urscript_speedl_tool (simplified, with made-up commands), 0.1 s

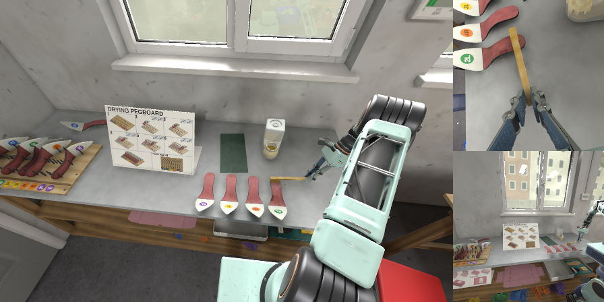R 378 717 467, -47 87 -16, 7 22 97, 13. Base. Head 6 49. Camera 762, 0 75 66, 100 0 0

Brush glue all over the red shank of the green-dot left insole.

speedl(in_tool([-0.001, 0.087, -0.006, -0.09, -0.03, -0.05]), a=5)
rq_move(238)
set_base([0.000, 0.000, 0.00])
set_head([0.00, 0.00])
